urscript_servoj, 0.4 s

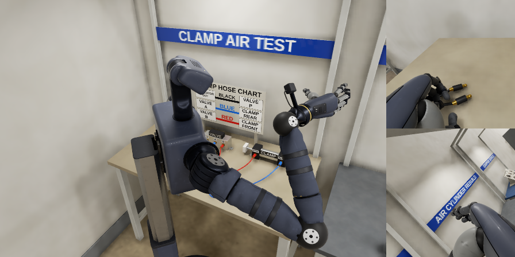R joints 62 45 -18 136 -144 75 -59, 500 -156 718, 59 81 -3, 79 -57 20, 96, tips 15 -12 123, 21 106 124, 4 106 125, -13 107 122, -28 104 102. L joints -22 13 40 95 -18 -102 144, 104 604 34, 0 40 -91, 100 -7 -3, 14, tips 17 -26 107, 17 -68 108, 6 -43 74, -10 -40 66, -21 -39 60. Torso joints 904. Base. Camera -106 -874 1150, 18 82 -54, 96 -26 -8
servoj([1.0862, 0.7817, -0.3173, 2.3747, -2.5119, 1.3058, -1.0348]) # right
rq_move(0) # right
set_thumb([0.015, -0.012, 0.123]) # right
set_index([0.021, 0.106, 0.124]) # right
set_middle([0.004, 0.106, 0.125]) # right
set_ring([-0.013, 0.107, 0.122]) # right
set_little([-0.028, 0.104, 0.102]) # right
servoj([-0.3854, 0.2337, 0.6898, 1.6617, -0.3120, -1.7846, 2.5093]) # left
rq_move(217) # left
set_thumb([0.017, -0.026, 0.107]) # left
set_index([0.017, -0.068, 0.108]) # left
set_middle([0.006, -0.043, 0.074]) # left
set_ring([-0.010, -0.040, 0.066]) # left
set_little([-0.021, -0.039, 0.060]) # left
set_torso([0.904])
set_base([0.000, 0.000, 0.0000])

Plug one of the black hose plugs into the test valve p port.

servoj([1.0857, 0.7824, -0.3164, 2.3749, -2.5111, 1.3055, -1.0348]) # right
servoj([-0.3781, 0.2616, 0.7067, 1.5612, -0.3043, -1.7024, 2.5080]) # left
set_base([0.000, 0.000, -0.0003])
